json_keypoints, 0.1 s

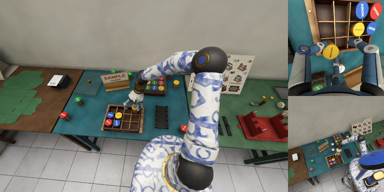R 409 260 107, -18 25 -95, 52 85 13, 55, tips 0 -33 147, 38 22 147, -25 16 147. Base. Camera 13 157 795, 58 5 -81, 8 -100 0
{"arm": {"points": [430.1, 229.5, 221.3, 389.6, 228.1, 102.3, 428.5, 291.6, 111.9], "thumb": [0.0, -33.2, 146.6], "index": [37.8, 21.6, 146.8], "middle": [-25.4, 15.7, 147.2]}, "base": [0.0, 0.0, 0.000]}

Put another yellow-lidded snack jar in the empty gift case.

{"arm": {"points": [430.0, 229.8, 198.1, 393.6, 234.6, 80.0, 424.6, 285.2, 87.7], "thumb": [0.0, -24.1, 144.2], "index": [37.5, 22.0, 146.7], "middle": [-18.8, 5.8, 143.9]}}
